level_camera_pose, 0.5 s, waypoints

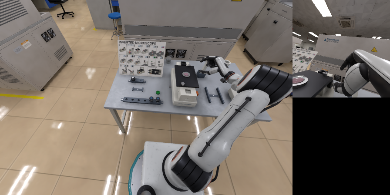R 442 534 707, -52 59 61, 6 -69 72, 34, tips 21 28 177, 21 105 178, 9 62 105, -14 57 94, -30 56 84. Base. Camera 1435, 0 80 60, 100 0 0
R610633427448559561506431572034t500500500i500500500m500500500r500500500l500500500 B500500500

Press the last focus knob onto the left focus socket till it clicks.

R590618425442567547499442581035i499501500l500500501
